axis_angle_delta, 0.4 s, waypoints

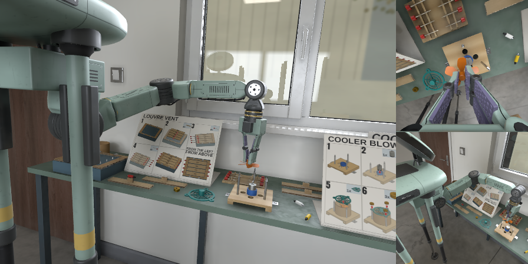R 556 -462 892, 0 1 -100, -34 -94 -1, 12. Base. Camera -302 -538 1114, 94 31 -16, 32 -95 6

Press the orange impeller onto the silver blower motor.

position: 0.1 -2.2 -4.4; rotation: -0.98 0.00 0.21 0.7; gripper: 0.7
base: 0.0 0.0 0.0
